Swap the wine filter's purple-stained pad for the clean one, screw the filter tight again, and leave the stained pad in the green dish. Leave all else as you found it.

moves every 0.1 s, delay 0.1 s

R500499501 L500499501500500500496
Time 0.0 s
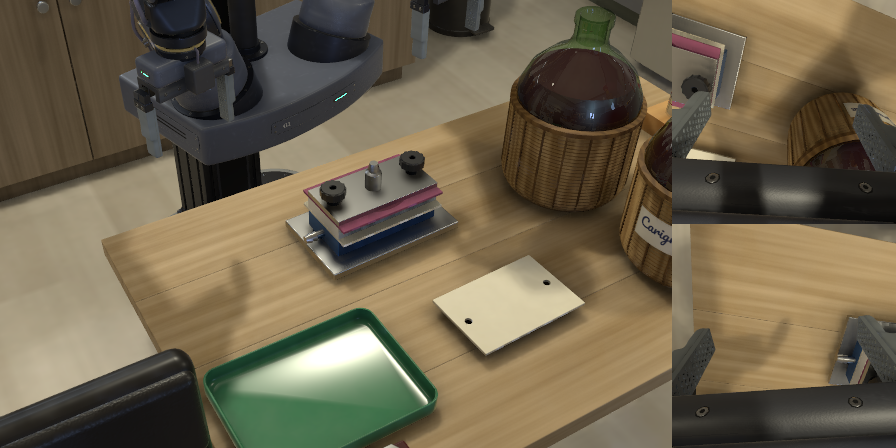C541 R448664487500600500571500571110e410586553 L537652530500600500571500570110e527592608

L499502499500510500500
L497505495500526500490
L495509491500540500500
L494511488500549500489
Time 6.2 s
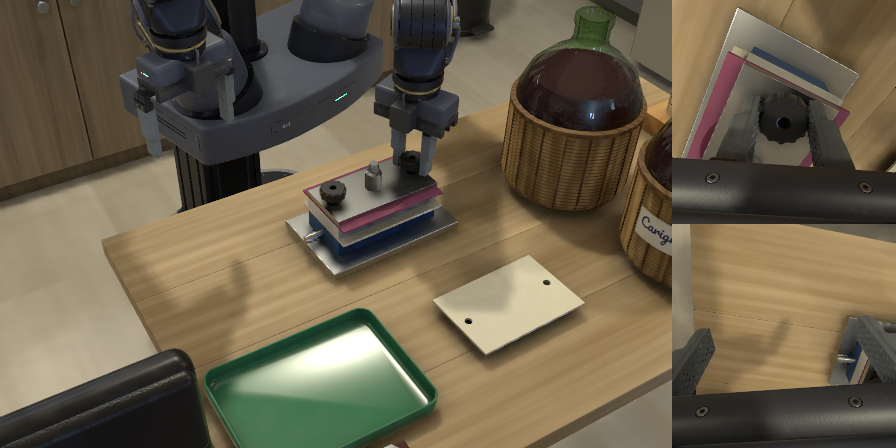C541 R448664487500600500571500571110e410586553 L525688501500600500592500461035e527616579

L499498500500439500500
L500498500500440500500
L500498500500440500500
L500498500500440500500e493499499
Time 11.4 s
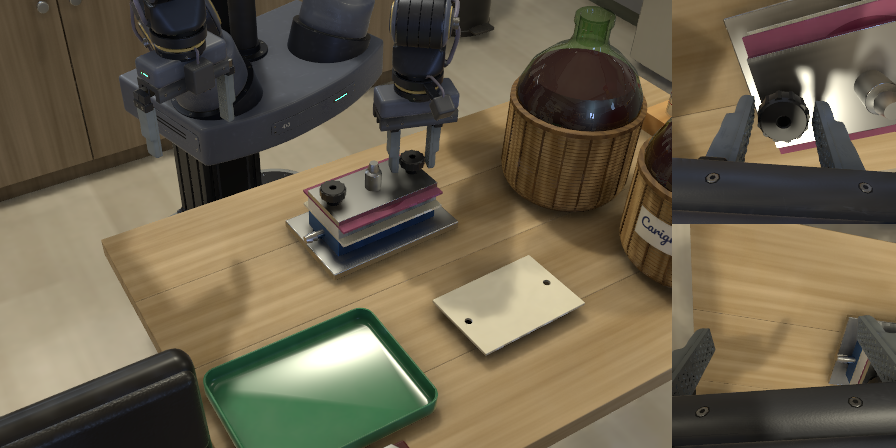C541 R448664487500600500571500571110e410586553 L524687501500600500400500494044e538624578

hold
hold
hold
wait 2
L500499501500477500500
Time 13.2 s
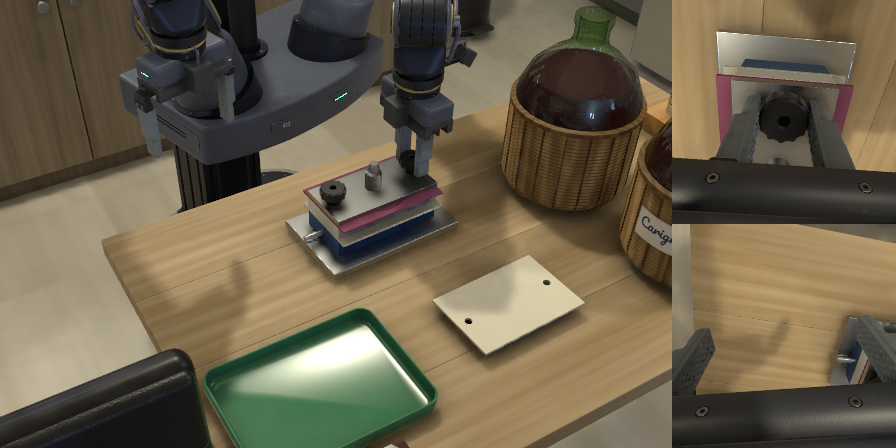C541 R448664487500600500571500571110e410586553 L525687501500600500570500428035e529617579

L500499501500444500500
L500499501500444500500
L500499501500443500500e493500498
L500499501500443500500
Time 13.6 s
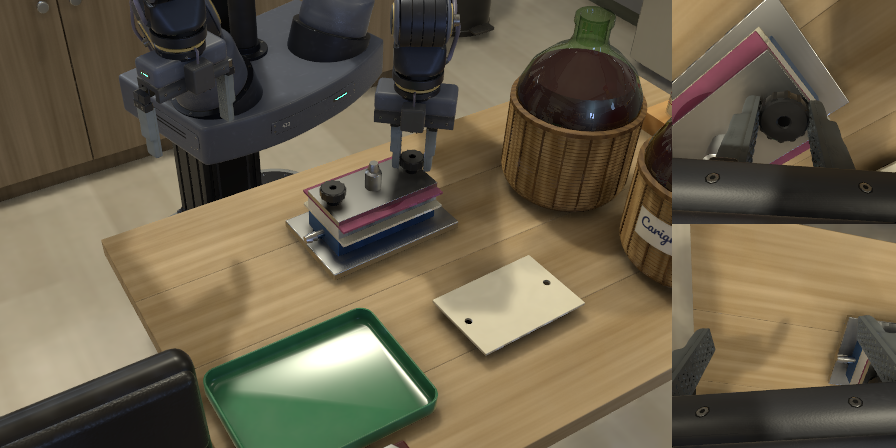C541 R448664487500600500571500571110e410586553 L525687501500600500600500492035e526615579

L500499501500444500500
L500499501500444500500
L500499501500445500500
L500499501500443500500
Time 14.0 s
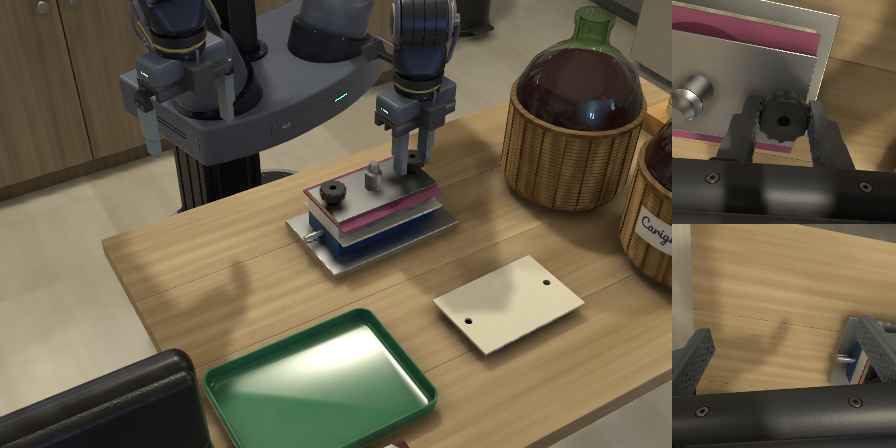C541 R448664487500600500571500571110e410586553 L525687501500600500564500576035e521614578

L500499501500444500500
L500499501500444500500
L500499501500443500500
L500499501500445500500
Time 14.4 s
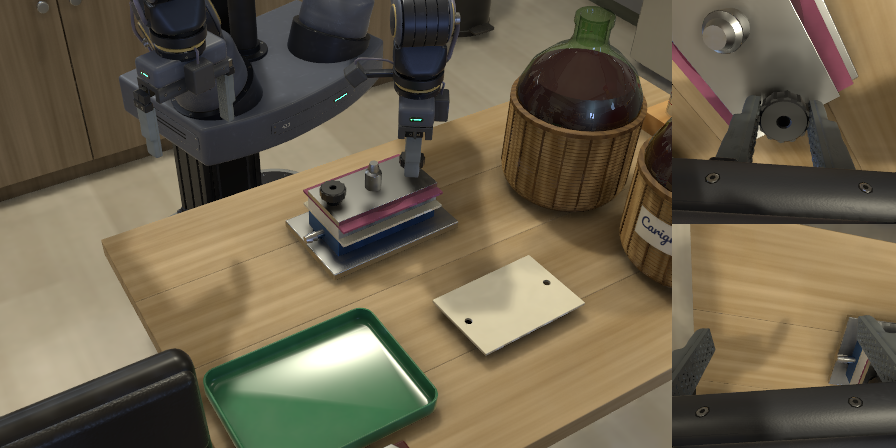C541 R448664487500600500571500571110e410586553 L525687501500600500487500599035e517613578

L500499501500444500500
L500499501500443500500
L500499501500443500500
L500499501500443500500
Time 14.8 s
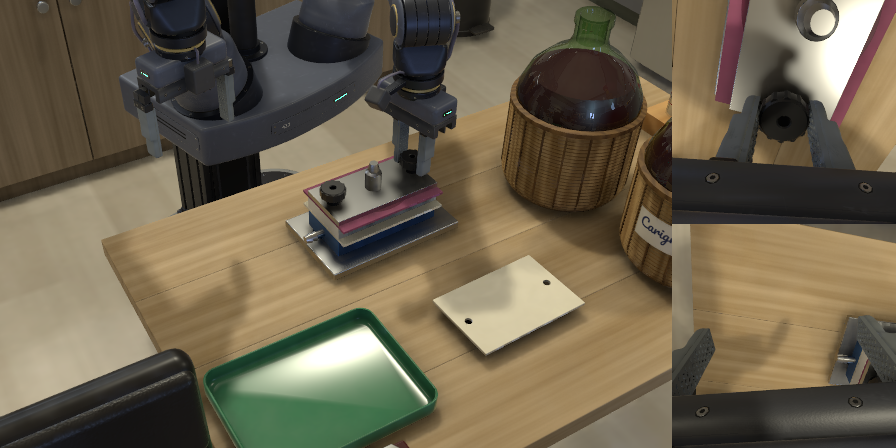C541 R448664487500600500571500571110e410586553 L525687501500600499418500557035e512613577

L500499501500448500510
L500499501500466500509
hold
hold
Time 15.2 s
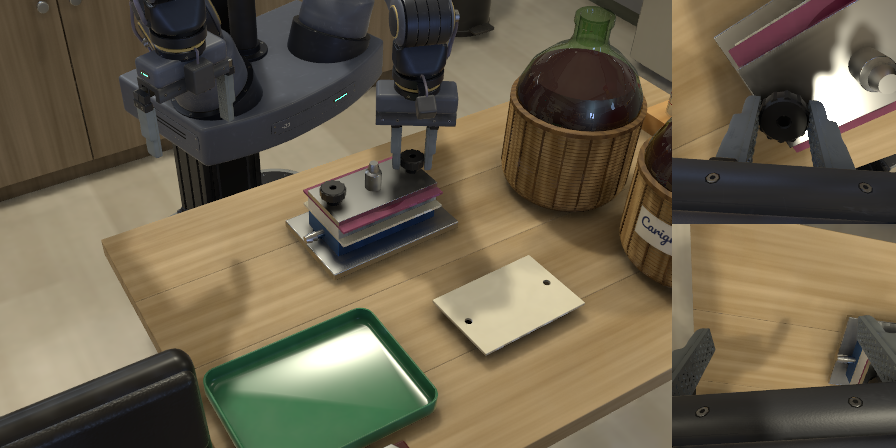C541 R448664487500600500571500571110e410586553 L525687501500600499400500500043e509613577

L500499502500504500500
L500499502500523500500
L500500501500544500500
L500500501500554500500
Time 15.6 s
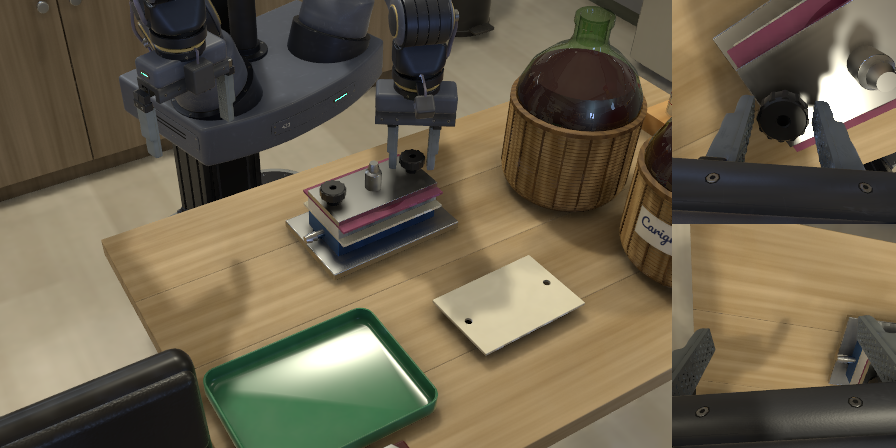C541 R448664487500600500571500571110e410586553 L525687501500600500402500522044e510613577

L500499501500557500500
L500499502500556500500
L500499502500556500500
L501499501500555500500
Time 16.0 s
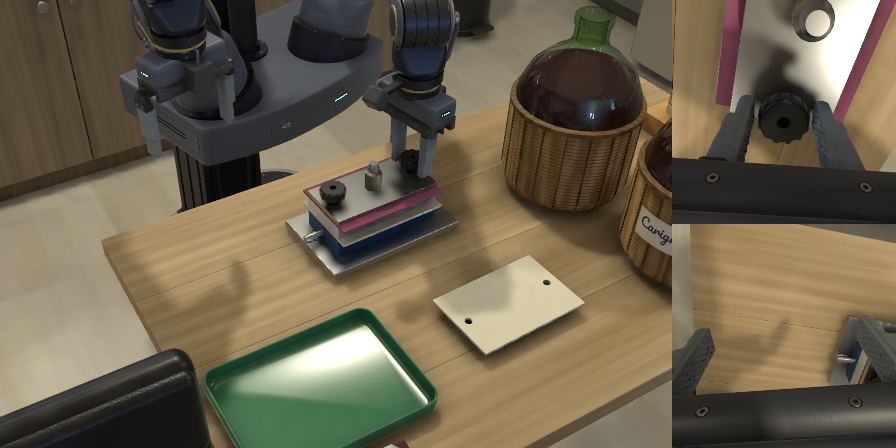C541 R448664487500600500571500571110e410586553 L524687501500600500443500582044e514613578

L500499501500555500500
L500500502500555500500
L500499502500556500500
L500499501500556500500
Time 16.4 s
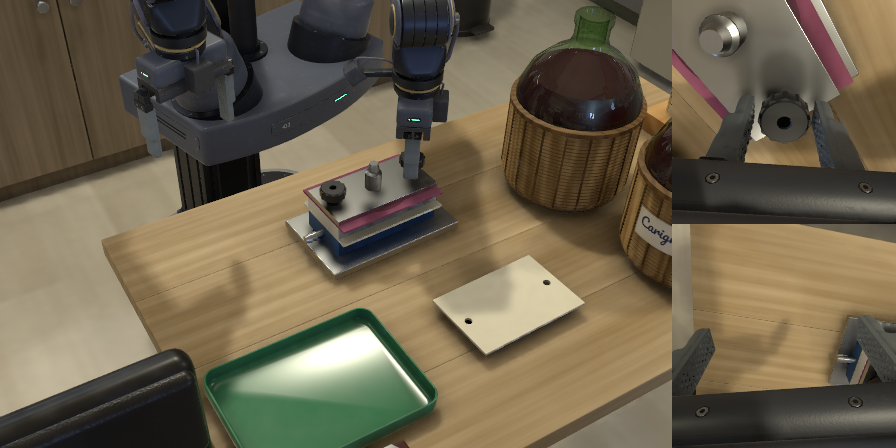C541 R448664487500600500571500571110e410586553 L525687501500600500532500595044e520614578

L500499501500556500500
L500500501500557500500
L500500501500557500500
L500500501500556500500
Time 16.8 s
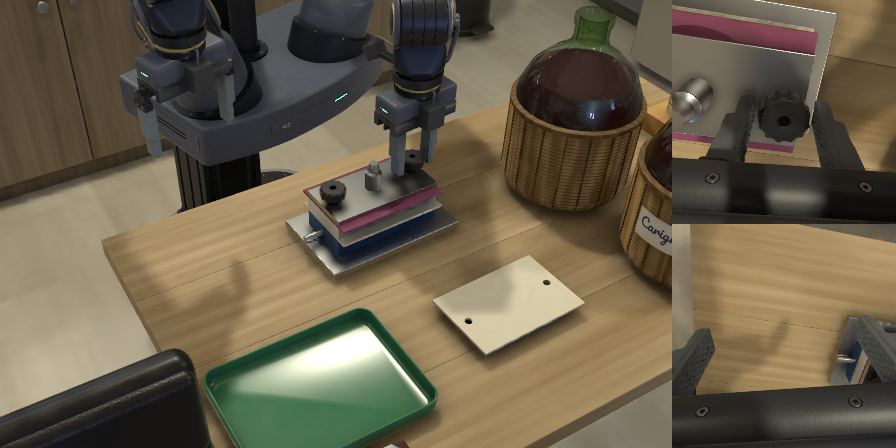C541 R448664487500600500571500571110e410586553 L524687501500600500592500539044e524615578

L500499501500555500500
L500499502500555500500
L500499502500556500500e513506499
L500499501500557500500
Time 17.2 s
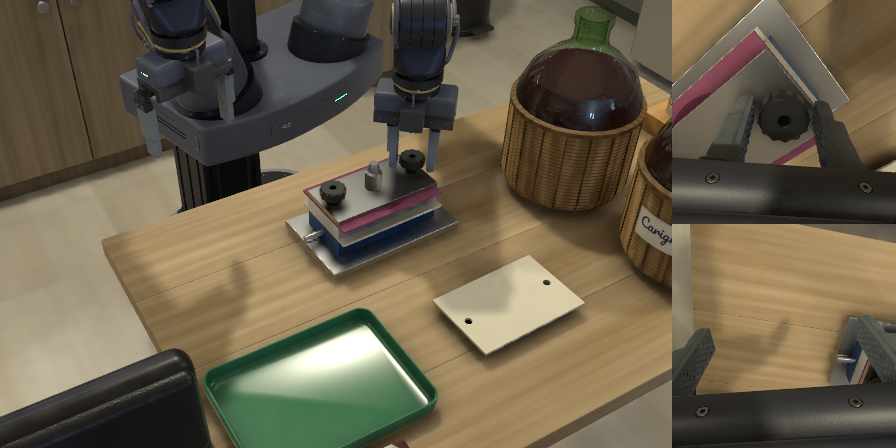C541 R448664487500600500571500571110e410586553 L524687501500600500595500469044e527616579

L501500501500557500500
L500500501500556500500
L500499501500557500500
L500499501500556500500
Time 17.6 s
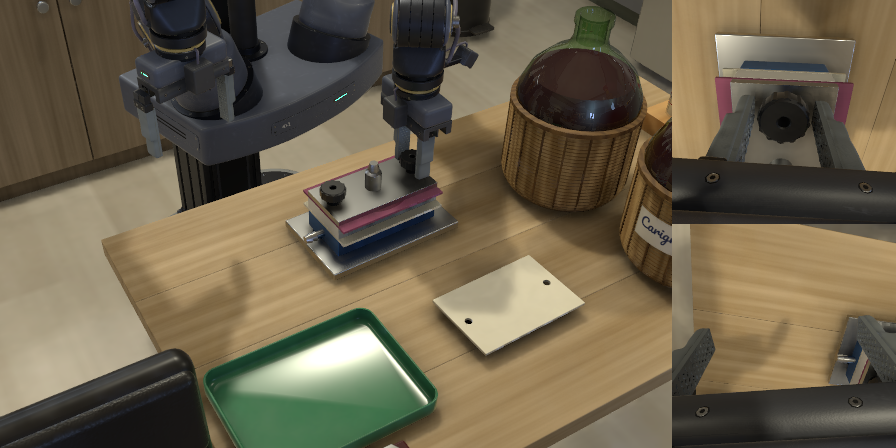C541 R448664487500600500571500571110e410586553 L525687501500600500540500408044e532619579

L500499501500557500500
L499500501500556501500
L500500502500557501500
L500499502499557500500
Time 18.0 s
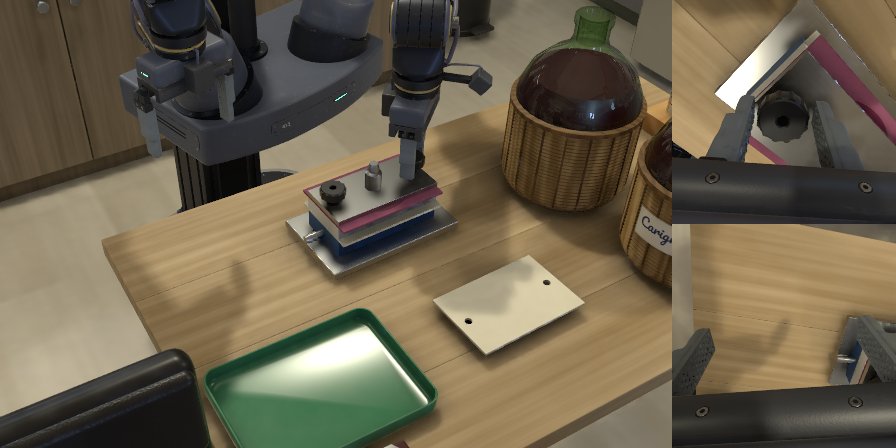C541 R448664487500600500571500571110e410586553 L524687501500600500449500414044e536622578

L500499501499555500500
L500499501500556500500
L500499501500552500478
L500499501500533500500
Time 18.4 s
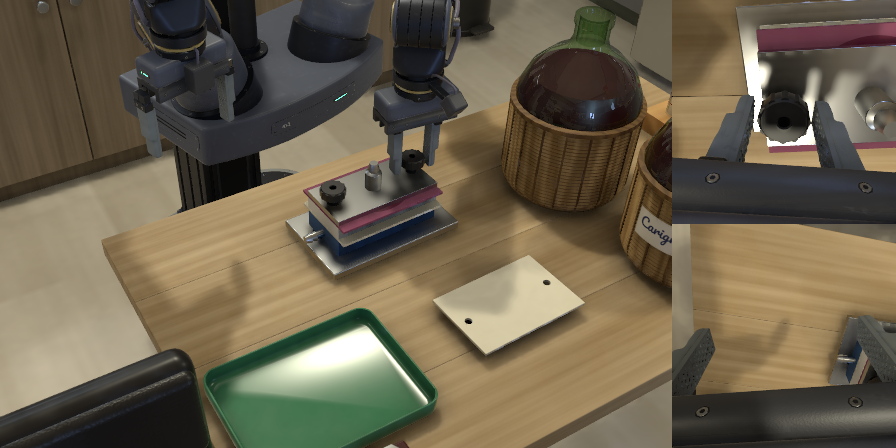C541 R448664487500600500571500571110e410586553 L524687501500600500402500479044e538624578

hold
L500499501500502500500
hold
hold
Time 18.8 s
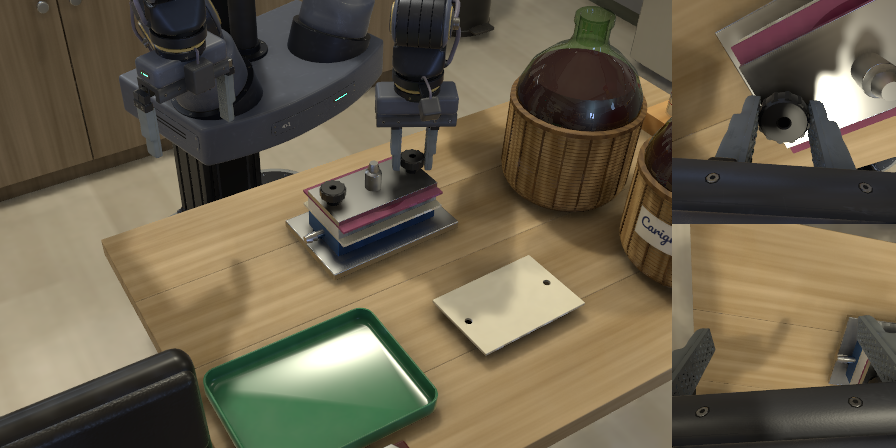C541 R448664487500600500571500571110e410586553 L525687501500600500400500499035e538624578

hold
hold
L500499501499476500500
L500499501499453500500
L500499501500445500500e496497500
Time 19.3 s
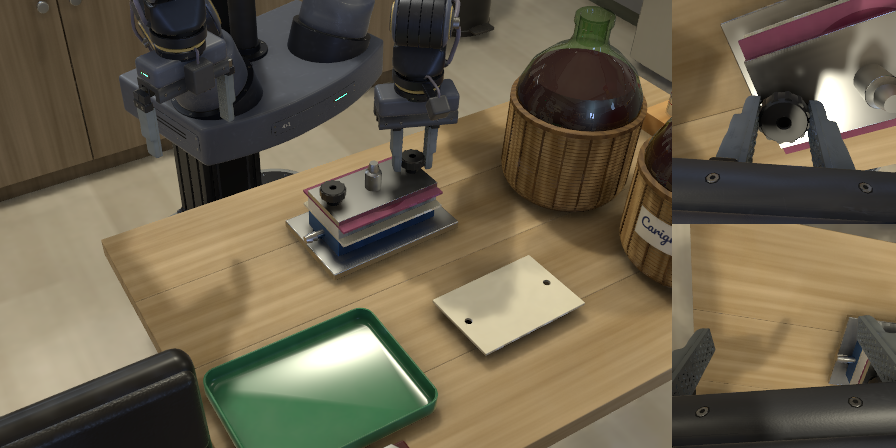C541 R448664487500600500571500571110e410586553 L525687501500600500406500465035e537623579

L500499501500445500500
L500499501500443500500
L500499501500443500500
L500499501500443500500
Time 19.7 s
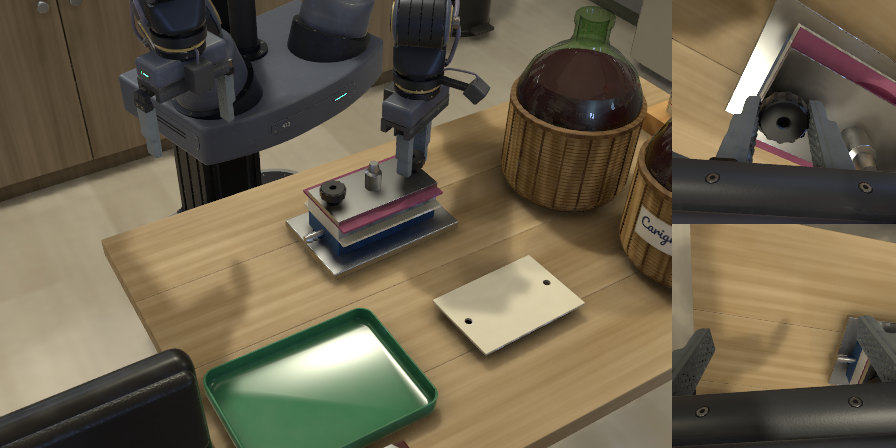C541 R448664487500600500571500571110e410586553 L525687501500600500453500412035e536621579

L500499501500444500500
L500499501500444500500
L500499501500444500500
L500499501500443500500
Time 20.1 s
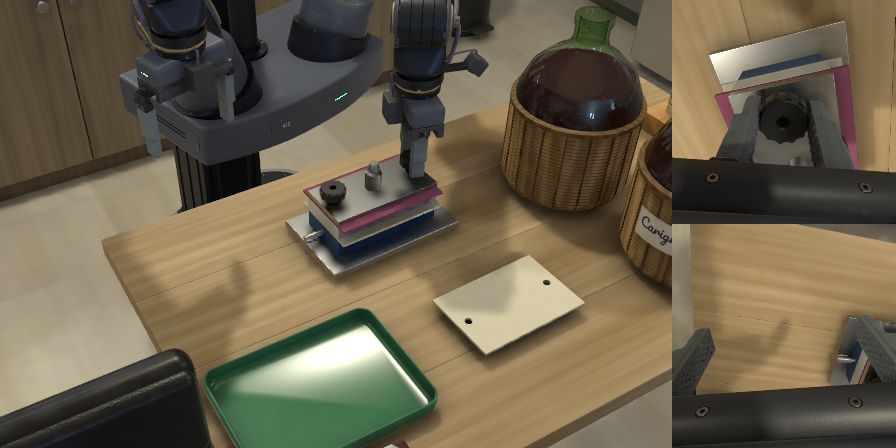C541 R448664487500600500571500571110e410586553 L525687501500600500544500410035e531618579

L500499501500444500500
L500499501500444500500
L500499501500443500500
L500499501500444500500
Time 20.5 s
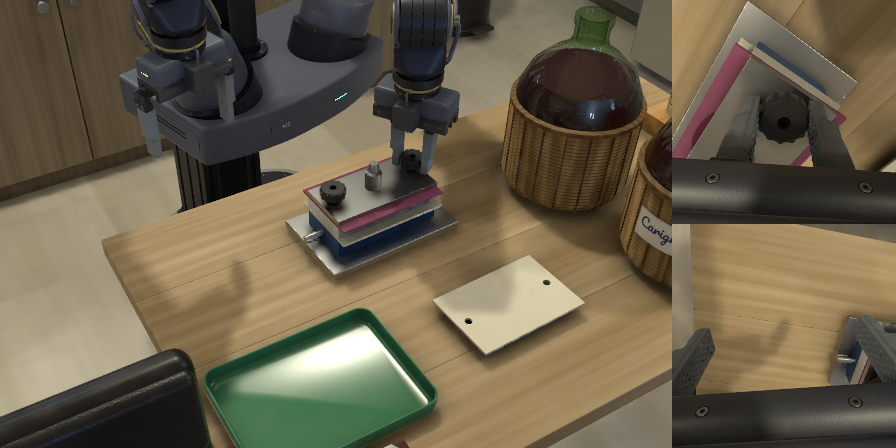C541 R448664487500600500571500571110e410586553 L525687501500600500596500472035e527616579

L500499501500443500500
L500499501500444500500e493499498
L500499501500445500500
L500499501500444500500
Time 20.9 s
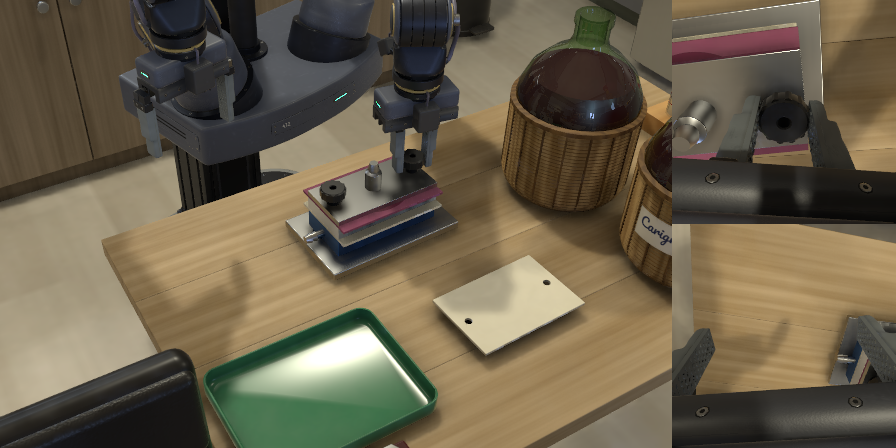C541 R448664487500600500571500571110e410586553 L525687501500600500585500552035e524615579

L500499501500443500500
L500499501500444500500
L500499501500444500500
L500499501500443500500
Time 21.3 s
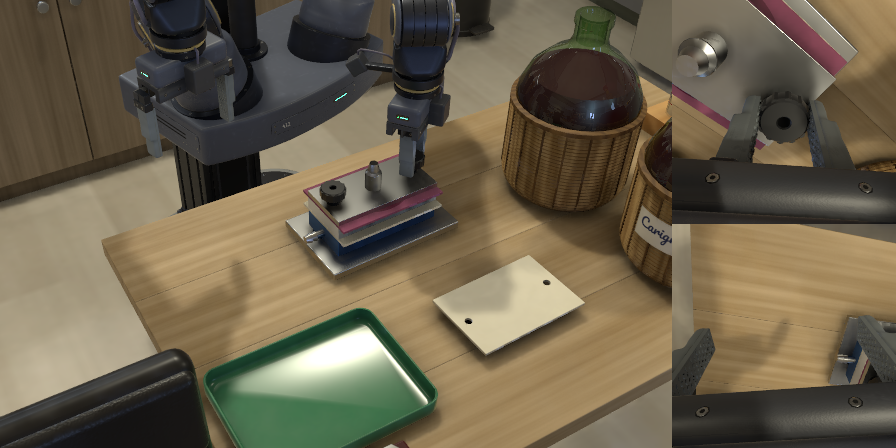C541 R448664487500600500571500571110e410586553 L525687501500600500529500596035e520614578

L500499501500443500500
L500499501500444500500
L500499501500444500500
L500499501500444500500
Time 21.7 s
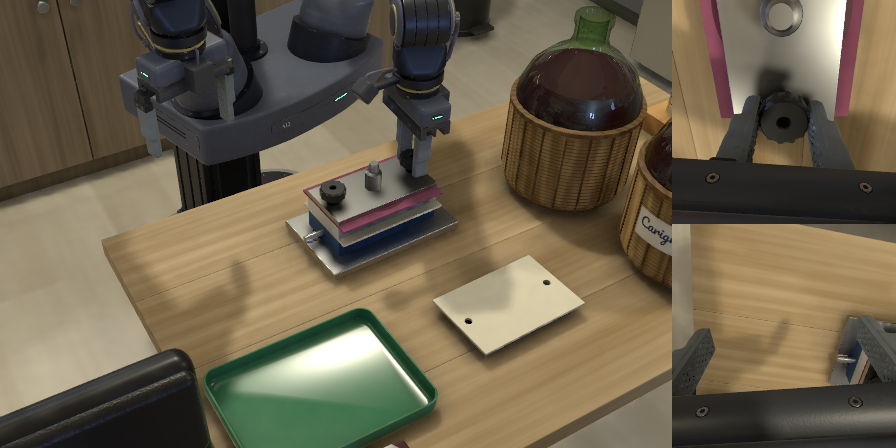C541 R448664487500600500571500571110e410586553 L525687501500600500440500580035e514613578

L500499501500443500500
L500499501500444500500
L500499501500448500510
L500499501500467500509
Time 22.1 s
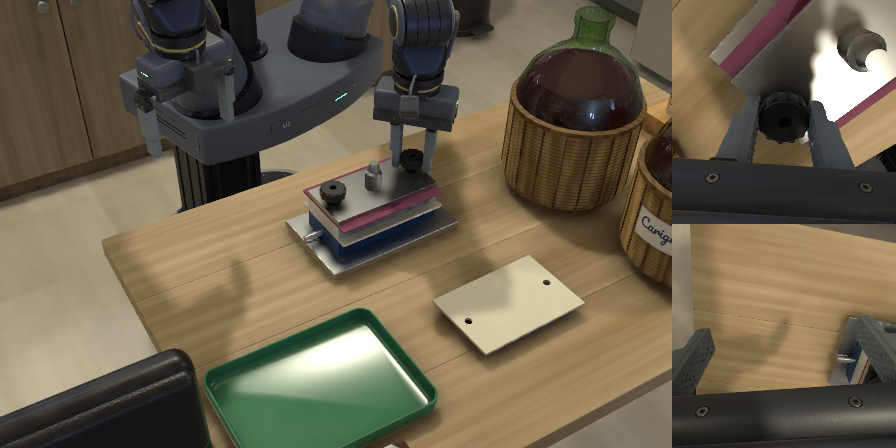C541 R448664487500600500571500571110e410586553 L525687501500600500402500520035e510613577

hold
hold
L500499501500500500500
hold
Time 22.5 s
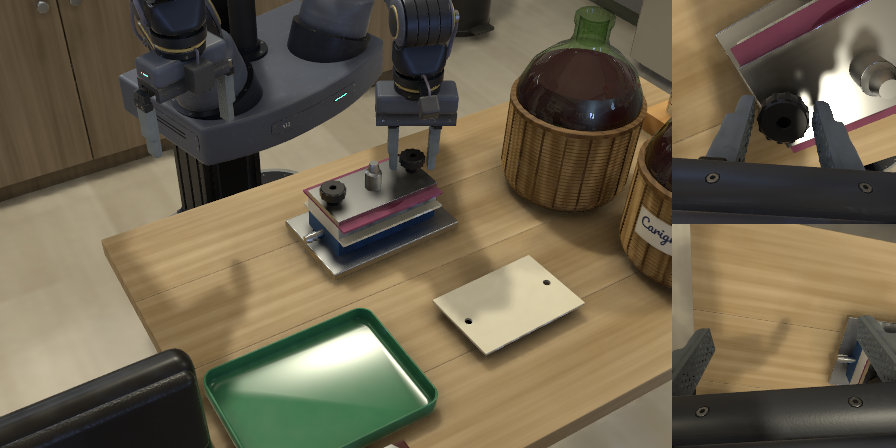C541 R448664487500600500571500571110e410586553 L525687501500600500400500500044e509613577

L500499502500503500500
L500499502500517500500
L500499502500532500500
L500500501500539500500
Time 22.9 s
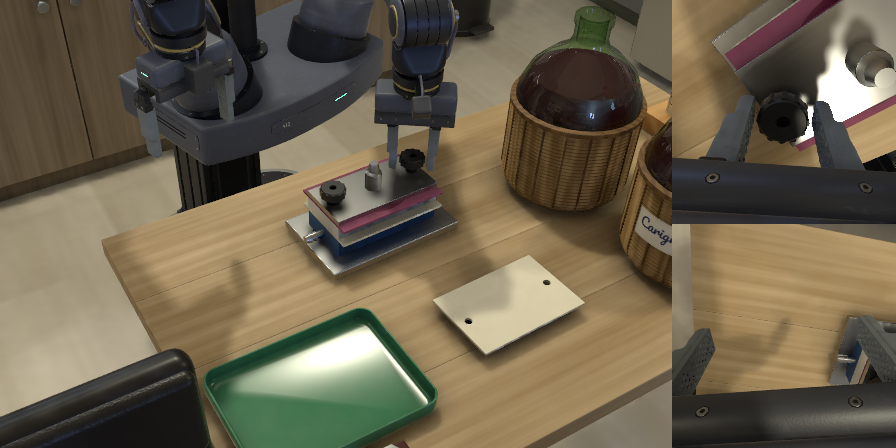C541 R448664487500600500571500571110e410586553 L525687501500600500401500516044e509613577

L500500501500541501500
L500499501500542501500
L500499501500539500478
L500499501499524500500
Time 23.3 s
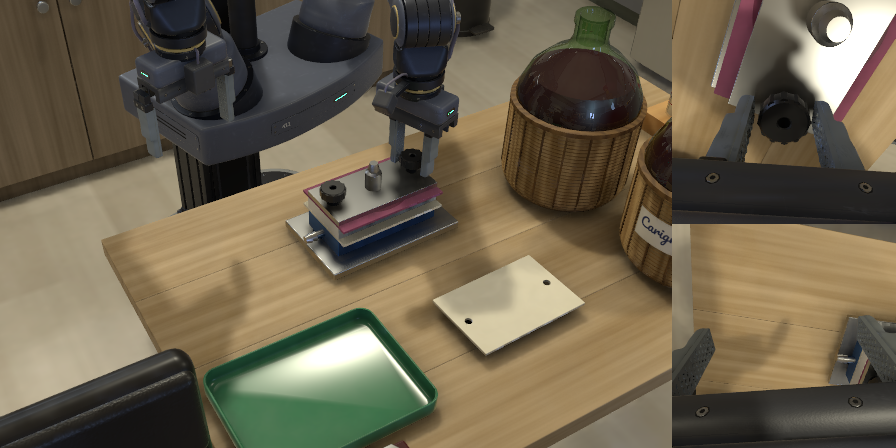C541 R448664487500600500571500571110e410586553 L524687501500600500433500574044e513613577

hold
L500499502500501500500
hold
hold
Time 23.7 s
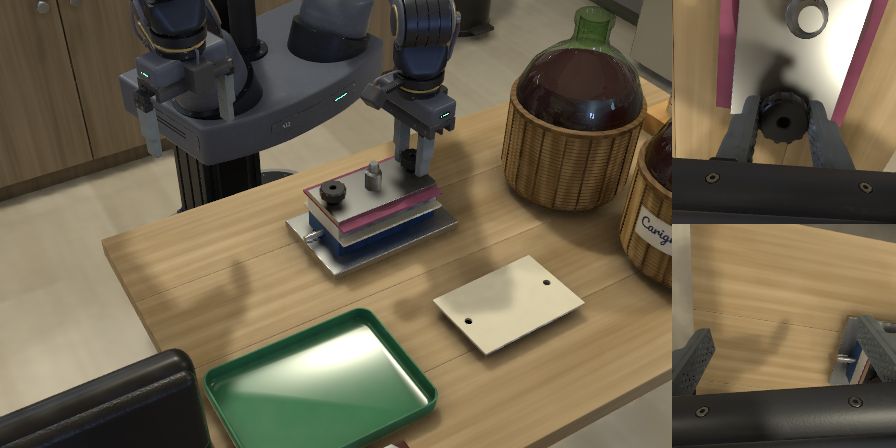C541 R448664487500600500571500571110e410586553 L525687501500600500439500579034e514613577

hold
hold
L500498501500481500500
L500498501500463500500
L500497501500456500500
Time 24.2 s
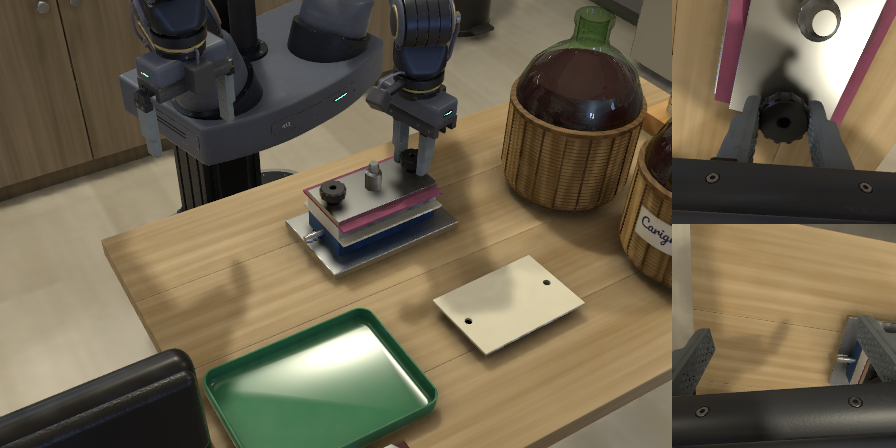C541 R448664487500600500571500571110e410586553 L524687501499600500420500560034e512613577

L500497501500458500500
L500498501500473500500
hold
hold
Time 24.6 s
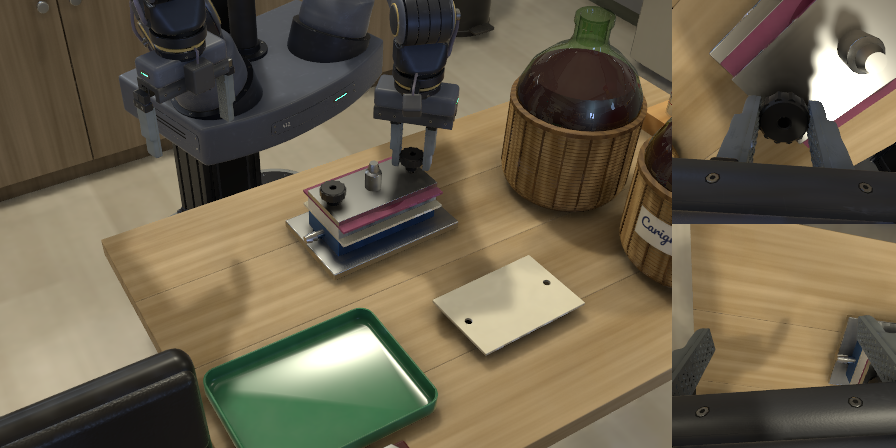C541 R448664487500600500571500571110e410586553 L524686501499600500403500524034e510613577

L500499502
hold
R501500501500502500495 L500497502
R509502501500515500500 L501488503500503500500
R517504500500529500487 L503479506500510500500
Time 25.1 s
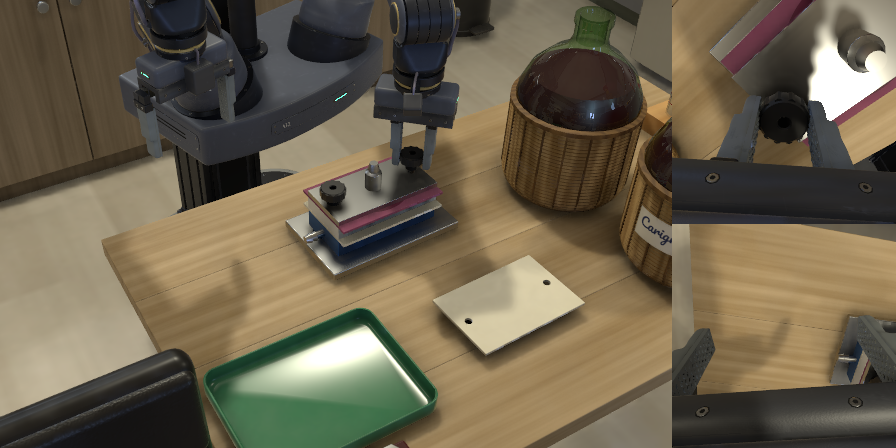C541 R450665487500600500577500564105e411586552 L525685501500600500403500526034e510612578

R524505499499541500500 L507480517500527500500
R528506498499549500493 L512488528500543500500e517476525
R530507498500552500500 L514498532499551500500e522477527
R531508498500553500492 L514507532499553500500e523482526
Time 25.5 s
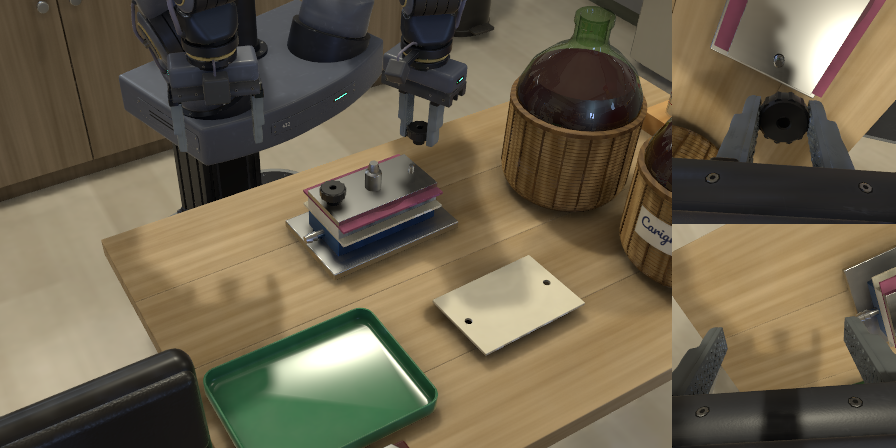C541 R461668486500600500600500501090e415587545 L529679511500600499432500573034e516603587

R530508498500553500500 L513514532500554500500
R530508498500553500493 L512518530500554500500
R530507498499553500500 L511522527500553500500
R530507498499553500492 L510525524500553500500
